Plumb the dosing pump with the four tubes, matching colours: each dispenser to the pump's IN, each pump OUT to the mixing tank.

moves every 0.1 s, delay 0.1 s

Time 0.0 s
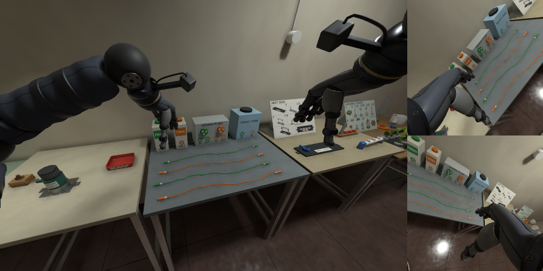C530 R564535325500600500510500600096t515488623i521606624m504606625r487607622l472604602e623523262 L472552345500600500491500400096t515512623i521394624m504394625r487393622l472396602e396532302 E505530

hold
B501500497
B502500488
B504500476
R502500500 L502500500 B506500464
B508500454
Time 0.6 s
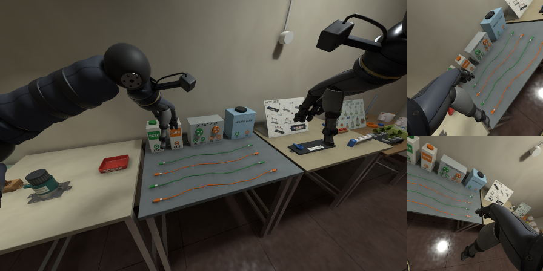C530 R564535325500600500509500600096t515488623i521606624m504606625r487607622l472604602e623523263 L472552345500600500491500400096t515512623i521394624m504394625r487393622l472396602e396532301 E505530

B509500445
L501500500 B510499437
R501500499 L501500500 B511499431
B512499427
B513499425
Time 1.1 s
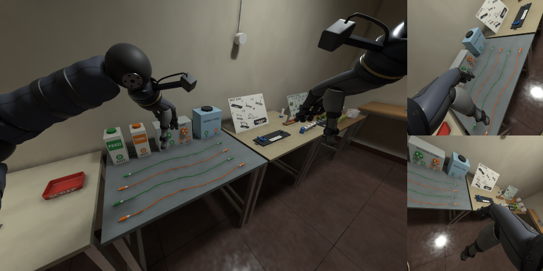C530 R565535325500600500510500600096t515488623i521606624m504606625r487607622l472604602e622523264 L473552345500600500491500400096t515512623i521394624m504394625r487393622l472396602e394532299 E505530

B513499425
B512499426
L500499499 B512499429
B511499434
B510499441
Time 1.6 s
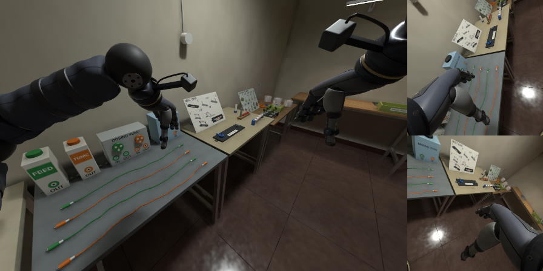C530 R565535325500600500509500600096t515488623i521606624m504606625r487607622l472604602e623523261 L473552345500600500491500400096t515512623i521394624m504394625r487393622l472396602e397532302 E505530

L499500500 B509499449
B507499458
R498500500 B505500469
B503500480
L498500499 B502500492
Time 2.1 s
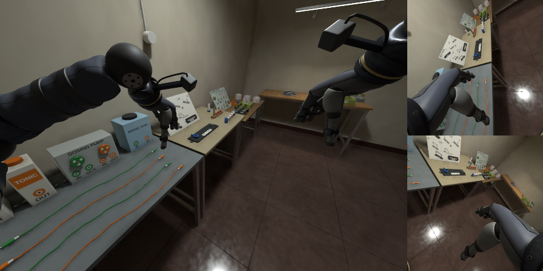C530 R564535325500600500509500600096t515488623i521606624m504606625r487607622l472604602e623523262 L473552345500600500491500400096t515512623i521394624m504394625r487393622l472396602e396532302 E505530

R498499500 L497500499 B506500500
B515500504
B527500506
B538500509
B548500512
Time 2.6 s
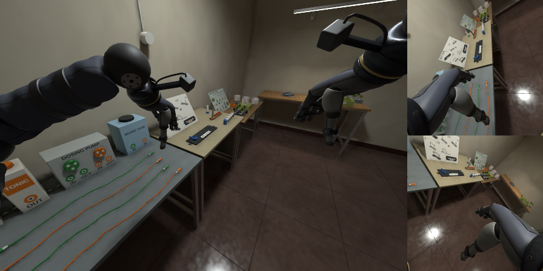C530 R564535325500600501510499600096t515488623i521606624m504606625r487607622l472604602e623523260 L472551345500600500491500400096t515512623i521394624m504394625r487393622l472396602e396532302 E505530

B555501513
B560501514
B563501512
B564500512
B562501512
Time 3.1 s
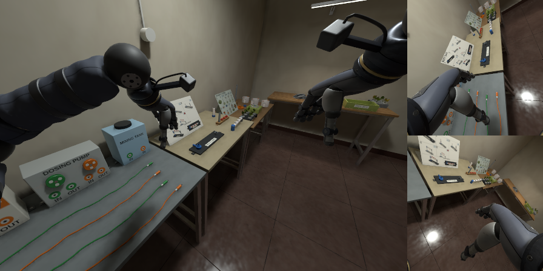C530 R564535325500600500509500600096t515488623i521606624m504606625r487607622l472604602e623523258 L472552345500600500491500400096t515512623i521394624m504394625r487393622l472396602e397532299 E505530

B557501513
B551500511
B543500508
B534500508
B523500505
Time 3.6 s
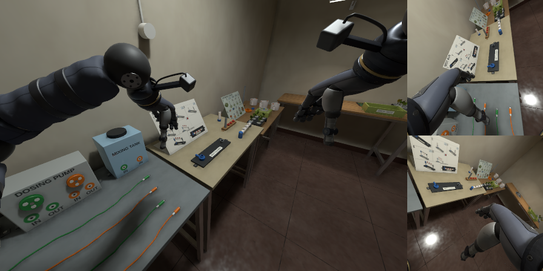C530 R564535325500600500509500600096t515488623i521606624m504606625r487607622l472604602e623523259 L472552345500600500491500400096t515512623i521394624m504394625r487393622l472396602e397532300 E505530

B511500502
B502500503
B499500509
B499500519
B500500529
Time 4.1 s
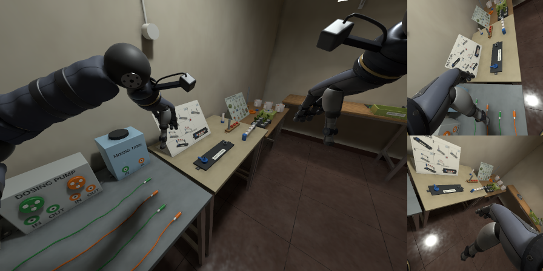C530 R564535325500600500509500600096t515488623i521606624m504606625r487607622l472604602e623523262 L472551345500600500491500400096t515512623i521394624m504394625r487393622l472396602e397532304 E505530

R498501503 B500500538
B500500546
L498499499 B500500554
B500500561
R499500500 B500500567
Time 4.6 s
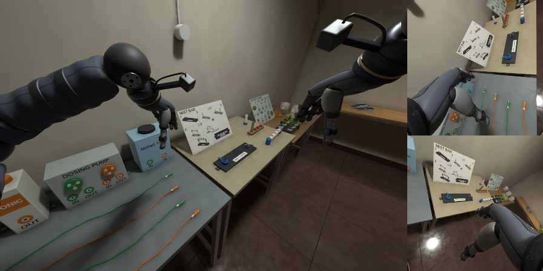C530 R564535325500600500509500600096t515488623i521606624m504606625r487607622l472604602e624523259 L472552345500600500491500400096t515512623i521394624m504394625r487393622l472396602e398532305 E505530

B500500571
L499500500 B500500575
L499500499 B500500577
B500500579
B500500579
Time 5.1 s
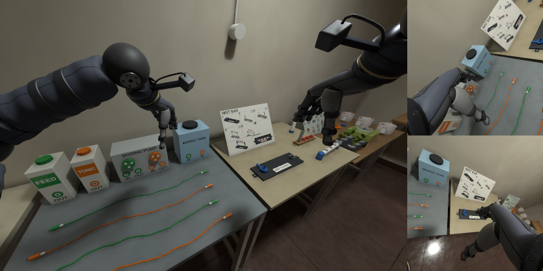C530 R564535325500600500509500600096t515488623i521606624m504606625r487607622l472604602e624523258 L472552345500600500491500400096t515512623i521394624m504394625r487393622l472396602e399532305 E505530

B500500579
B501500577
B501500574
B500500569
B500500564
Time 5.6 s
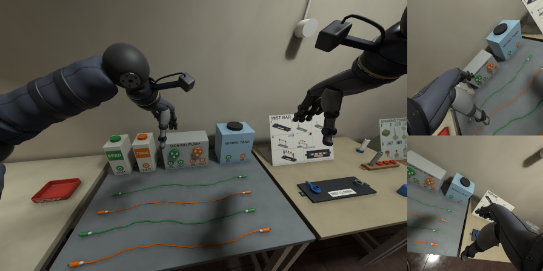C530 R564535325500600500509500600096t515488623i521606624m504606625r487607622l472604602e624523258 L472552345500600500491500400096t515512623i521394624m504394625r487393622l472396602e398532305 E505530

B500500557
B500500550
L501500500 B500500543
B500500535
R501500499 L501500500 B500500525
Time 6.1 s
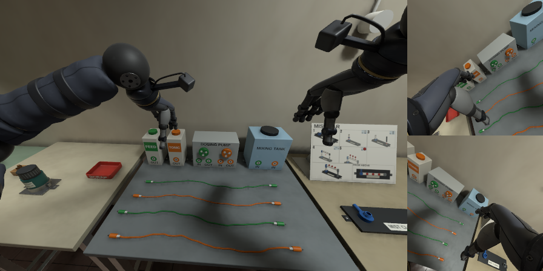C530 R564535325500600500509500600096t515488623i521606624m504606625r487607622l472604602e624523260 L472552345500600500491500400096t515512623i521394624m504394625r487393622l472396602e397532303 E505530

B500500515
R502500499 L503499500 B500500507
hold
L501500500
hold
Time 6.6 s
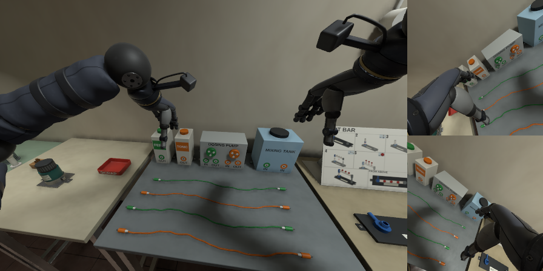C530 R564535325500600500509500600096t515488623i521606624m504606625r487607622l472604602e623523262 L473552345500600500491500400096t515512623i521394624m504394625r487393622l472396602e396532302 E505530

hold
hold
hold
E500501
E495516
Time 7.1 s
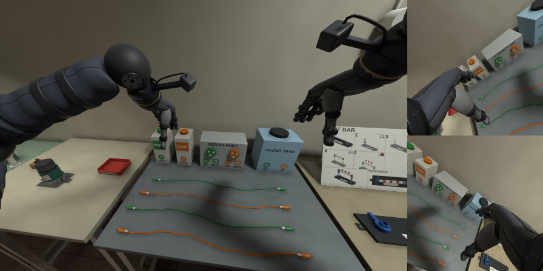C530 R564535325500600500509500600096t515488623i521606624m504606625r487607622l472604602e623523262 L472552345500600500491500400096t515512623i521394624m504394625r487393622l472396602e396532302 E505530

E488540
E481561
E480565
E485547
hold
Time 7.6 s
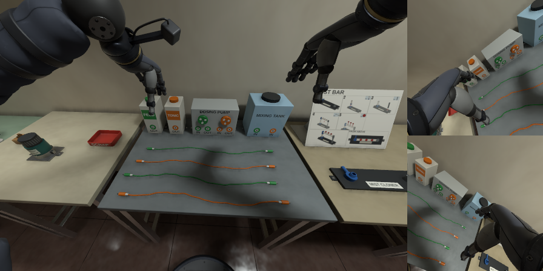C542 R558531331500600500503500600096t515488623i521606624m504606625r487607622l472604602e621519272 L465548345500600500497500400096t515512623i521394624m504394625r487393622l472396602e392528297 E502542

hold
hold
hold
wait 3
R500495500e500496500 L500495500e500495500
R500487500e500488500 L500487500e500488500
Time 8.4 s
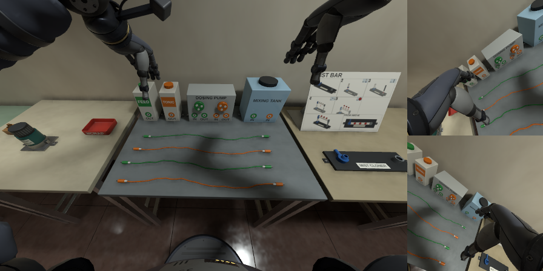C547 R555530333500600500500500600096t515488623i521606624m504606625r487607622l472604602e619518276 L462546345500600500500500400096t515512623i521394624m504394625r487393622l472396602e390526295 E500547

R500480499e500481500 L500480499e500482500
R500477499e500478500 L500478499e500479500
R500478500e500478500 L500478500e500478500
R500483500e501481500 L500483500e499480500
R500491500e501489500 L500491500e499488500
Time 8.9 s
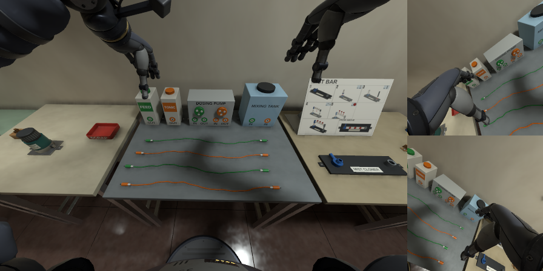C547 R555529333500600500500500600096t515488623i521606624m504606625r487607622l472604602e619517276 L462545345500600500500500400096t515512623i521394624m504394625r487393622l472396602e390526296 E500547

hold
hold
hold
hold
hold
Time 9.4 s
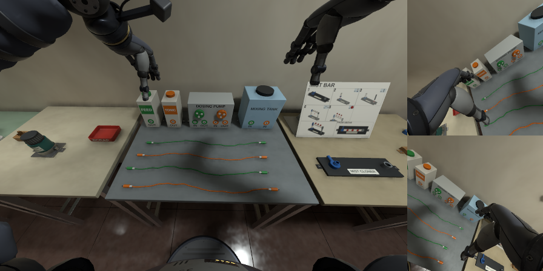C547 R555530333500600500500500600096t515488623i521606624m504606625r487607622l472604602e620518276 L462546345500600500500500400096t515512623i521394624m504394625r487393622l472396602e390526295 E500547

Lm500502500
Li498500500m500519499r500511501l500502501
Li496500500m500544485r500542494l502524507
Li495500500m501556462r502564467l506554496
Lm502543456r503553448l507562468
Li498500500m502520467r502525452l504540454
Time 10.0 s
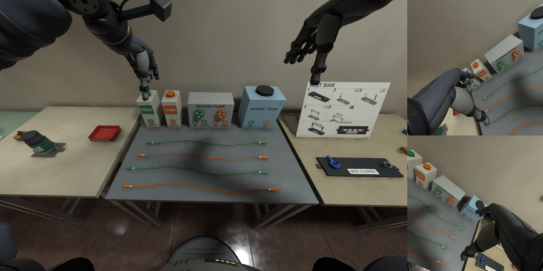C547 R555530333500600500500500600096t515488623i521606624m504606625r487607622l472604602e620518276 L462546345500600500500500400077t515512623i517395624m505446601r488448605l476435606e390526295 E500547

Lm501505486l502513464
Lm501501493
Lm500500495r500500498
Rm500498500 Lr500500499l501500498
Ri498500500m500481499r500489501l500498501
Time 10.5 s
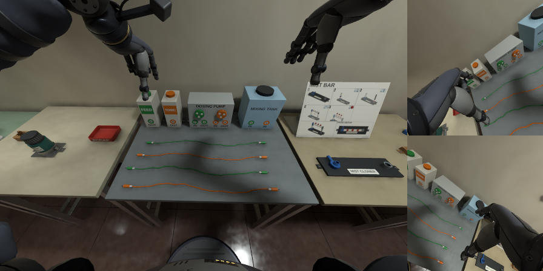C547 R555530333500600500500500600096t515488623i521606624m504606625r487607622l472604602e620518276 L462546345500600500500500400072t515512623i516395624m506457575r490460567l479461563e390526295 E500547

Ri496500500m500456485r500458494l502476507 Ll500500498
Ri495500500m502444462r502436467l506446496 Ll500500498
Ri496500500m502457456r503447447l507438468
Rm502480467r502475452l504460454 Ll500500498
Rl502487464
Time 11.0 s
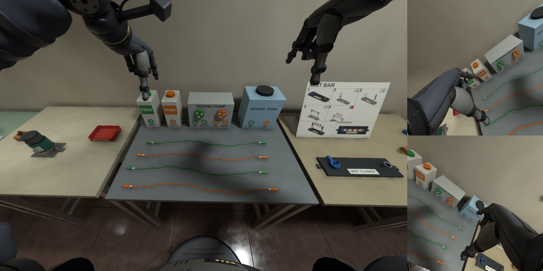C547 R555530333500600500500500600073t515488623i516605624m506546586r490540582l478542588e620518276 L462546345500600500500500400072t515512623i516395624m506457574r490460566l478461561e390526295 E500547

Rm500498493
Rt500501500i500497501m500500495r500500498l501501493 Lt500499500i500501500
R501507503t500509501i500486501 L497506502t500491501i499509501
R503518506t500512501i500484501 L494517505t500489501i500511501
R505524509t500515501i500486500 L492525508t500485501i500516501
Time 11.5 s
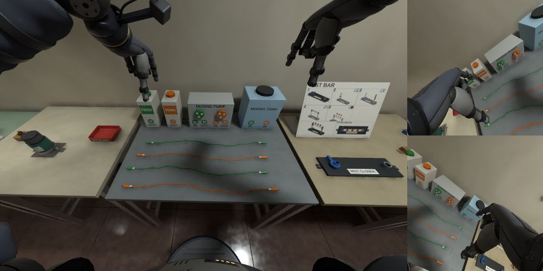C547 R555532334500600500500500600062t515493624i515596626m506543574r490540567l479539560e620518276 L461548346500600500500500400064t515507624i515400625m506457574r490460566l478461560e390527295 E500547

R505526510t500513500i500488500 L490526509t500487500i500514500
R504519507t500513500i500487500 L493519505t500487500i500513500
R502508502t500513500i500487500 L497508502t500487500i500513500
Rt500512500i500488500 Lt500487500i500513500
Rt500510500i500489500 Lt500489500i500512500
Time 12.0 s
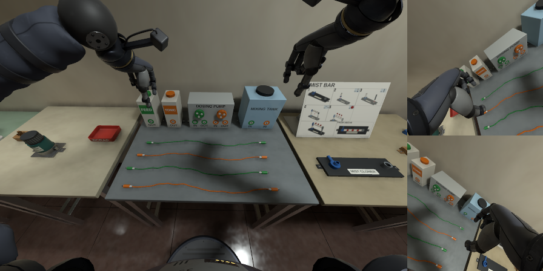C547 R557541337500600500500500600032t515513624i515576625m506543574r490540567l479540559e623524276 L458558349500600500500500400033t515487624i515421625m506457574r490460566l478461560e386533294 E500547

Rt500509500i500496500 Lt500491500i500507500
Rt500509500i500496500 Lt500492500i500504500
Rt501507499i501491498r500500499 Lt500501500
Rt500499500i500499500 Lt501484496i502520495m500500499r500500498l501500499
Rt500507498i500493498 L501500501501501501500t500497500i500503500m500500501r501500500l501500500
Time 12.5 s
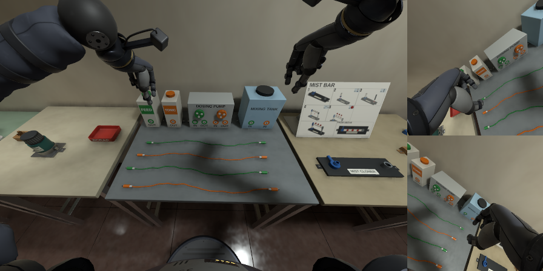C547 R557541337500600500500500600013t516526624i516565625m506543574r490540566l479540559e623524276 L458558349500600500500500400018t515477624i516431625m506457574r490460566l478461559e386533294 E500547

Rt502526491i503478491m500500498r500501498l500500498 L501502504502502502500t501480495i502517495m500500499r500500498l501500499
Rt500502500i499500500m500500501r500501500l500499500 L502505509503502503500t499505501i498491502m500500501r500500501l500500501e504507506
Rt501512497i501490497m500500499r500500499l500500499 L503507513504503504500t500505501e506514510
Rt499487504i498514505m500500501r500500501l500500501 L504509516505505505500t499510503i498489503e508518512
L505511519506506506500e509522513
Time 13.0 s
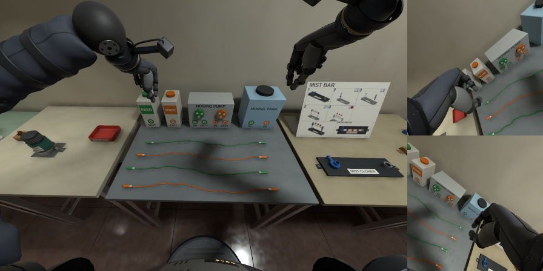C547 R557541337500600500500500600000t516538621i517555622m506543573r490540565l478539558e623524276 L459560354495600505495505400010t515471623i515436625m506457574r490460566l479461560e388536297 E500547

Rm500500501 L505514521507506507500e510525513
R500500500i499505501 L504516522508506508500e512530513
L504518523508505508500e513535513
L503520524508504509500e515539511
L500523523508503509500e516545508
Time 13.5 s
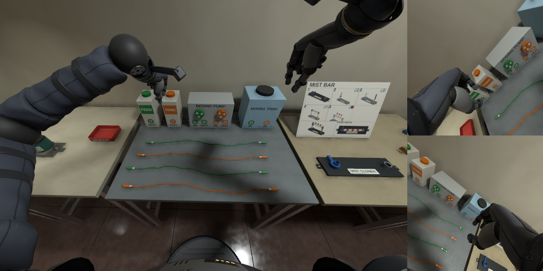C547 R557541337500600500500500600013t515527624i515566626m506543574r490540566l478539559e622524276 L460567365483597518484515403013t515473625i515433625m506457575r490460566l478461560e394551304 E500547

L497526521507502510500e517547505
L494529519506500510500e518549501
L490531516505498510500e518550496
L485534512504496511500e518551491
L481536508502495512500e519550487
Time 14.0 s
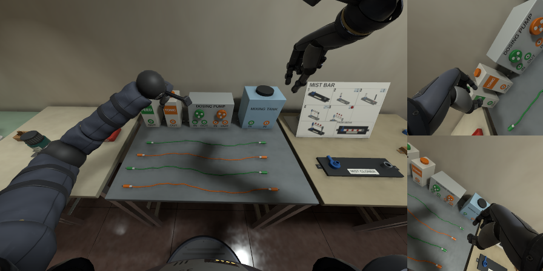C547 R557541337500600500500500600013t515527624i515566626m506543574r490540566l478539559e622524276 L456584377464589530479523405013t515473625i515433625m506457575r490460566l478461560e403578306 E500547

L479538503500493512500e518548483
L476540498499492512500e517544480
L474540493497492512500e516541477
L474539488495492512500e516537476
L474537485494492512500e515532476
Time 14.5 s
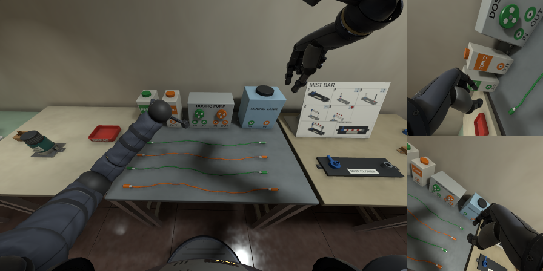C547 R557541337500600500500500600013t515527624i515566626m506543574r490540566l478539559e622524276 L444603377444580522486517403013t515473625i515433625m506457575r490460566l478461560e413603296 E500547

L476533484494492511500e514527477
L479529483494493510500e512522479
L483524484494494508500e510518482
L486519486495495506500e508513486
L490513490496497505500e505509489
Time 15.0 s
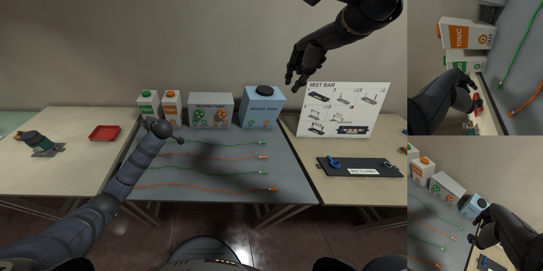C547 R557541337500600500500500600013t515527624i515566626m506543574r490540566l478539559e623524276 L430621367427568503498503400013t515473625i515433625m506457575r490460566l478461560e420617283 E500547

L494507494498498503500e503505494
L498503498499499501500
hold
hold
hold
R499500500500500501500
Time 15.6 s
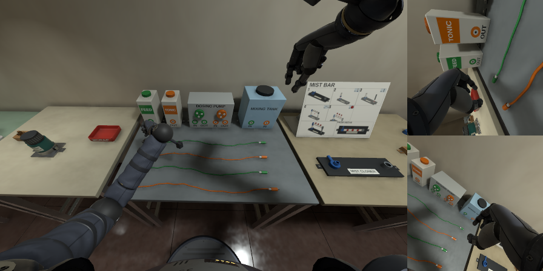C547 R557541337500600500500500600013t515527624i515566626m506543574r490540566l478539559e622524276 L428624365425566499501500400013t515473625i515433625m506457575r490460566l478461560e422620280 E500547

R495502500499500503500
R491504501498499505500
R486506502498499508500
R481507502497499512500
R476508501495499516500
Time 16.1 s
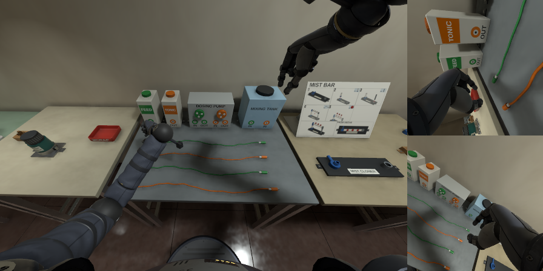C547 R552543338490599497499503600013t515527624i515566626m506543574r490540566l478539559e622525277 L428624365425566499501500400013t515473625i515433625m506457575r490460566l478461560e422620280 E500547

R471508500494499519500
R468507500492500522500
R465506499490501525500
R463503499488502528500
R463499499485503530500
